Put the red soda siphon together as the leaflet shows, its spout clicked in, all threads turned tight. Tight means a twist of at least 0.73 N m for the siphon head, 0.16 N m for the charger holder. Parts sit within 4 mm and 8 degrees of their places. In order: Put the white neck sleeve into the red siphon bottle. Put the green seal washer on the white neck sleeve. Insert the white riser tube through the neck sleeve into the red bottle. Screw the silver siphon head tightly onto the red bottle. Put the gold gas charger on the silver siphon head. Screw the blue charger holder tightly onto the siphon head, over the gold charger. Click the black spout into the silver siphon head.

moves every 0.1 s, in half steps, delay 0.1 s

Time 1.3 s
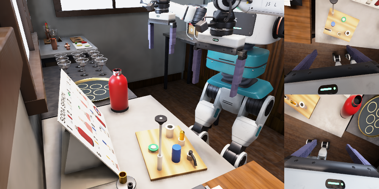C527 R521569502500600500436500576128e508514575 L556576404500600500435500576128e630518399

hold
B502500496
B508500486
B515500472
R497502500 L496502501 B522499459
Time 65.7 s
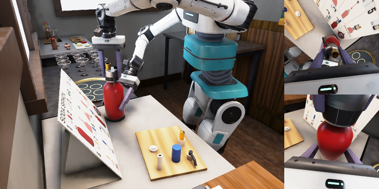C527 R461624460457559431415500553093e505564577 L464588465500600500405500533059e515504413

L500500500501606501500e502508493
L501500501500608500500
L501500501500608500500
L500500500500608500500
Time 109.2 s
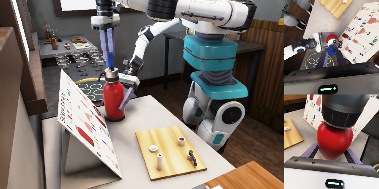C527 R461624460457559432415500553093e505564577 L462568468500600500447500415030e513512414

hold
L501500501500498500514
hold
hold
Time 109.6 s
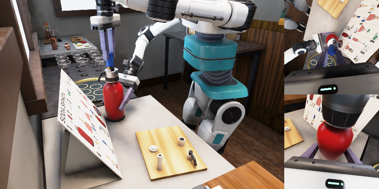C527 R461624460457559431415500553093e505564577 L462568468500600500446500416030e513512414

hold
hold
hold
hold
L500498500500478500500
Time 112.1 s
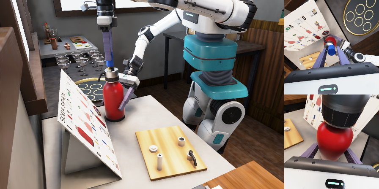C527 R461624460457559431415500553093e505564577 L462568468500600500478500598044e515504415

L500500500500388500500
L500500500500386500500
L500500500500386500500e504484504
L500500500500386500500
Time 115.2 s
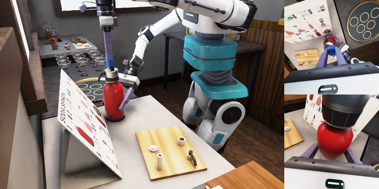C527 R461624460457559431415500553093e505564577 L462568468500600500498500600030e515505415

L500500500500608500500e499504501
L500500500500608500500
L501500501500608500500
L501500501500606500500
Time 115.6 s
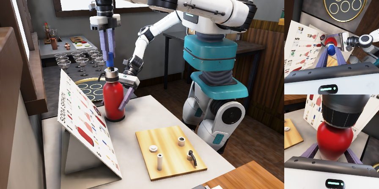C527 R461624460457559431415500553093e505564578 L462568468500600500572500569030e514507415

L500500500500606500500e500506497
L500500500500608500500
L500500500500608500500
L500500500500608500500e500504500
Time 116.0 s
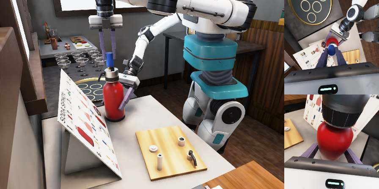C527 R461624460457559431415500553093e505564577 L462568468500600500600500494030e514509415

L500500500500608500500
L501500501500608500500
L501500501500608500500e502506496
L500500500501608501500
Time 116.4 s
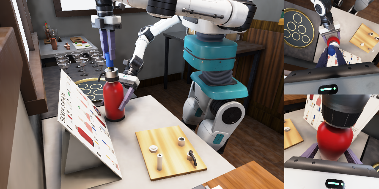C527 R461624460457558431415500553093e505564578 L462568468500600500564499423030e513510415

L500500500500608500500
L500500500500608500500e500502500
L500500500500606500500
L500500500500590500500
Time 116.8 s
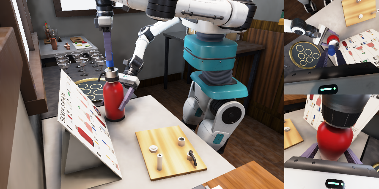C527 R461624460457559431415500553093e505564577 L462568468500600500487500401030e513511414

L500500500500570500500
L501500501500542500500
hold
hold
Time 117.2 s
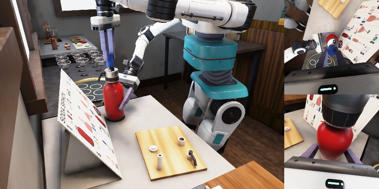C527 R461624460457559431415500553093e505564577 L462568468500600500446500416030e513512414

hold
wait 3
L503500500
hold
hold
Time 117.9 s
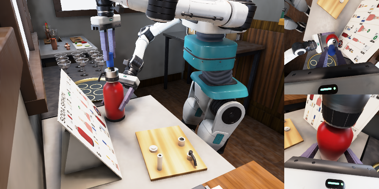C527 R461624460457558431415500553093e505564577 L463568468500600500446499416030e513512414

hold
L501500501500500500514
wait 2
L500500500
L500500500501490499500
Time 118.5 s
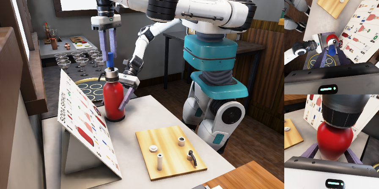C527 R461624460457559432415500553093e505564577 L463568469500600500446499416044e513512414

L500500500500468500500e503494497
L500500500500442500500
L499498499500418500500
L499500499500404500500e501492501
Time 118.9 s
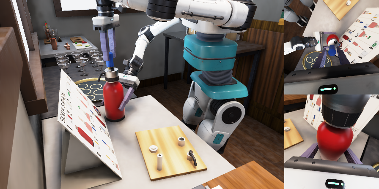C527 R461624460457559431415500553093e505564577 L463568469500600500475500403044e513512414

L500500500500400500500
L501498501500400500500
L501498499500400500500
L500500500500400500500e503492497
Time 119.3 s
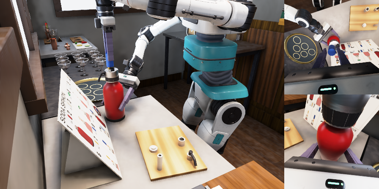C527 R461624460457559431415500553093e504564577 L463568469500600500549500413044e514511414

L500500500500398500500
L500500500500398500500
L501500501500400500500e501490501
L500500500500400500500
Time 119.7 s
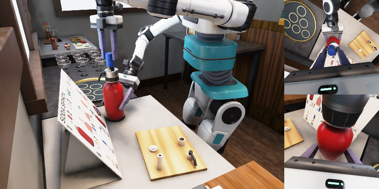C527 R461624460457559431415500553093e505564577 L463568468500600500596500472044e514509414

L500498500500400500500
L501500499500406500500
L501500499500422500500e500488503
L500500500500444500500
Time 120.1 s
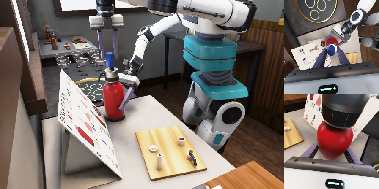C527 R461624460457559431415500553093e505564577 L463568468500600500590500543044e514507414

L501498501500472500500
hold
L500500500
hold
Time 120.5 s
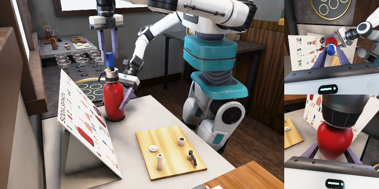C527 R461624460457559431415500553093e505564577 L463568468500600500581500559044e514507414

hold
L500500500500500500481
hold
hold
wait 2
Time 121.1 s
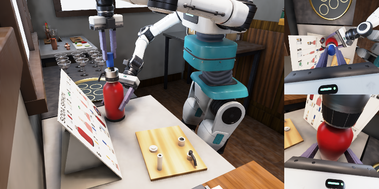C527 R461624460457559431415500553093e505564577 L463568468500600500581500559030e514507414

hold
L501500501500502500493
L501500501500518500504
L501500501500540500500
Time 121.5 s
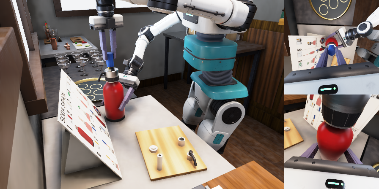C527 R461624460457559431415500553093e505564577 L463568468500600500584500554030e514507414

L500500500500562500500
L500500500500578500500
L500500500500592500500e497502503
L501500501500600500500
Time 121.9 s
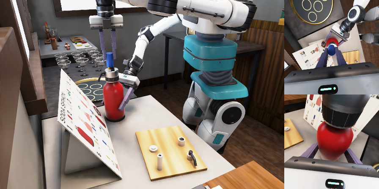C527 R461624460457559431415500553093e505564577 L462568468500600500600500500030e514508414

L501500501500604500500
L500500500500604500500
L500500500500604500500e500502500
L501500499500606500500
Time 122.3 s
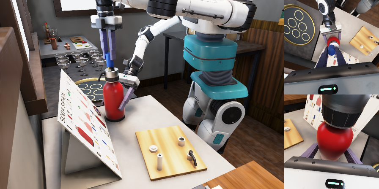C527 R461624460457559431415500553093e505564577 L462568468500600500570500429030e514510414

L501500501500606500500
L500500500500604500500e499502501
L500500500500594500500
L501500501500582500500
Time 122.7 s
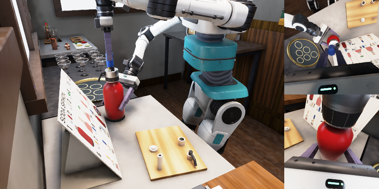C527 R461624460456559432416500554093e505565577 L462568468500600500501500400030e513511414

L503500500500564500500
L503500500500548500500
L500500500500530500500
L500500500500514500500
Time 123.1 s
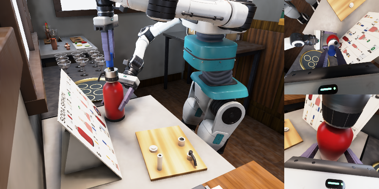C527 R460624460456559432416500554093e505565577 L463568468500600500466500406031e513512414

hold
hold
L500500500500502500515
hold
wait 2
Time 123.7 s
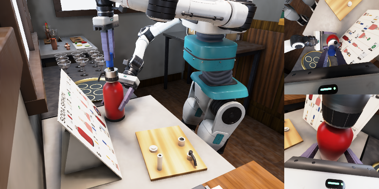C527 R460624460456559432416500554093e505565577 L463568468500600500465500406030e513512414

hold
hold
L500498500
L500482500
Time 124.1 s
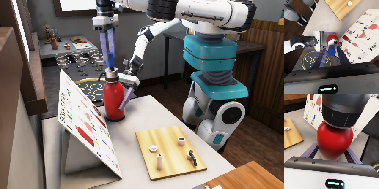C527 R461624460457559432415500553093e504564577 L463568468500600500464500407045e513512414

L500462500
L507444493500486500500e507468499
L517436484500468500500e512462489
L538446461500458500500e524470461
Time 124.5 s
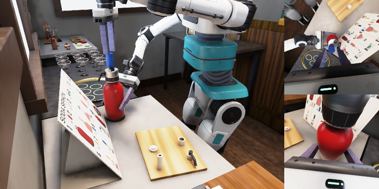C527 R461624460457559431415500553093e504564577 L464557467500600500475500403045e515506414

L560466438500454497500
L571488424500446497500
L574508421500438497500
L574524424500438497500
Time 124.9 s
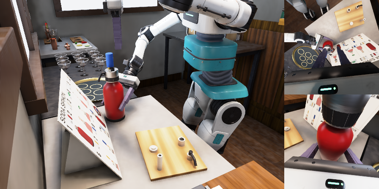C527 R461624460457559432415500553093e504564577 L479554452501600500516500401045e525505396

L573536426500442497500e570516420
L571544427502448496500
L571550430502454496500
L567554431500458497500
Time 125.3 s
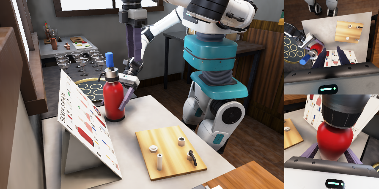C527 R461624460457559432415500553093e504564577 L495563436502600502553501416045e542511380

L566556432500460497500
L564558434500464497500
L563558435500466497500
L563560435500468497500
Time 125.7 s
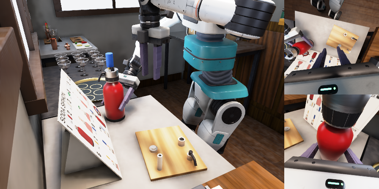C527 R461624460457559432415500553093e504564577 L509576421502600503575500434045e563518369

L563562435501470499500
L561562437500470500500
L560564438499468499500
L558566439500466497500
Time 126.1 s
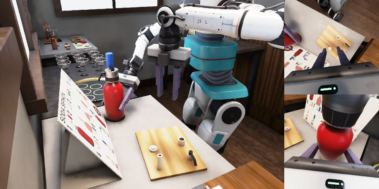C527 R461624460457559432415500553093e504564577 L523590407502600504589500455045e586523366

L558568439500462500500
L555572442500456500500
Re500500500 L552574445501452499500e573504516
L542576454500444500500
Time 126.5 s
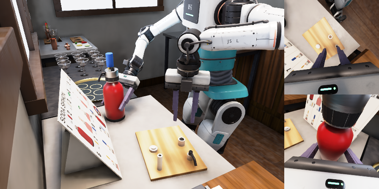C527 R461624460457559432415500553093e504564577 L536606394501600506599499486045e605524369

L531574465500440500500
L520558481500454500500
L507538493500476500500
L501520499500492500500
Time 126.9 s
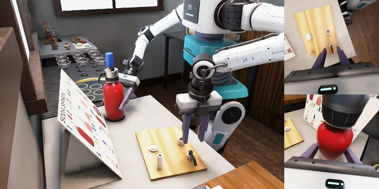C527 R461624460457559432415500553093e505564577 L540619390499600506598500520045e609523370

L499506501500498500500
hold
L500498500
hold
hold
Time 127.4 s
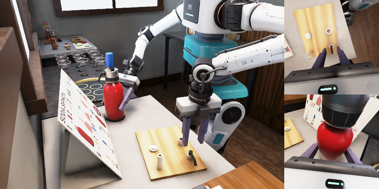C527 R461624460457559432415500553093e505564577 L540620390499600506598500521045e608523370

hold
L500512500500500500489
L500524500500498500500
L500534500
L499540501500498503500
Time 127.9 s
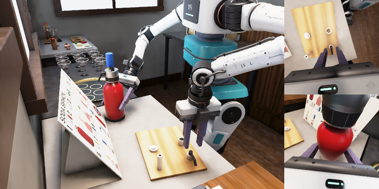C527 R461624460457559432415500553093e505564577 L540625390499600506598499522034e606523369

L500538503
L499528501
L499520501
L500516500
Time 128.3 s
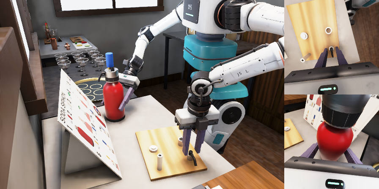C527 R461624460457559432415500553093e505564577 L540632390498600506597500522034e602524368

hold
hold
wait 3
L499500501
hold
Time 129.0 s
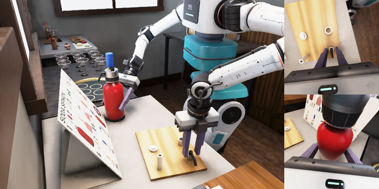C527 R461624460457559432415500553093e505564577 L540633390498600506597501522034e601524368

hold
hold
L500500500500500500466
hold
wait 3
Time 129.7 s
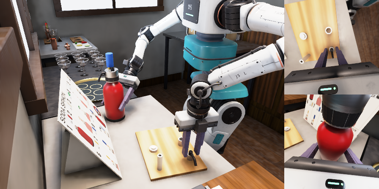C527 R461624460457559432415500553093e505564577 L539633390498600506597501522018e601524368

hold
L501490499
L501472499
L493456507499498499500
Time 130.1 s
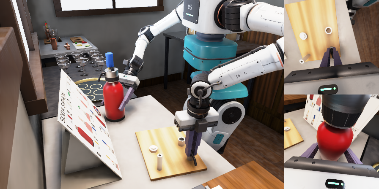C527 R461624460457559432415500553093e505564577 L540631390498600506597501522012e603524368

L478446521499494499500
L459440536499494499500
L445436549499494499500
L439436558499494499500
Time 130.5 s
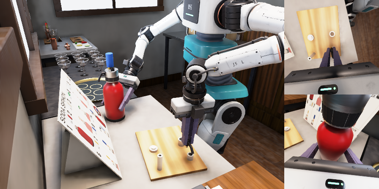C527 R461624460457559432415500553093e505564577 L533618395498600505597500526012e598524367

L436438560
L435438562500498500500
L435440562500496500500
Re499498501 L433440560500496500500e404484509
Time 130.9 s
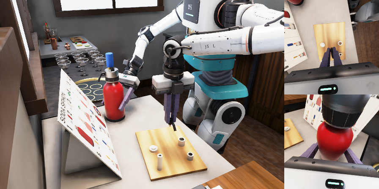C527 R461624460457559432415500553093e505564577 L519604409499600504596500529012e579525366

L433440560500496500500e400478517
L433440560500496500500e405472524
L435442562500496500500e406476531
L435440562499496501500e413472536
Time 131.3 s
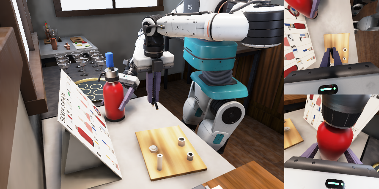C527 R461624460457559432415500553093e504564577 L504591422500600503595499532012e557519371

L435440562499496501500
L432440562500496500500
L432442562500496500500
L435442562
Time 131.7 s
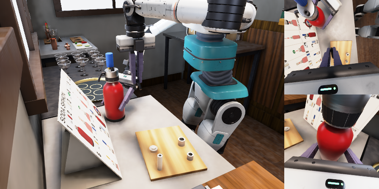C527 R461624460457559432415500553093e504564577 L488578436500600502594499535012e539512382

L435442562499498501500
L432444562499496501500
L430444563499496501500
L438450559499496501500e451470576
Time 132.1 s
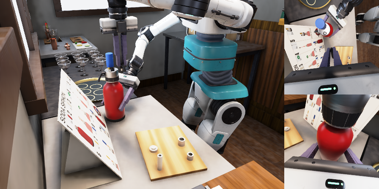C527 R461624460457559432415500553093e504564577 L473565449500600501593499537012e524506398

L446460551499494501500e463472571
L459476536499494501500
L480500516499496501500
L493510504
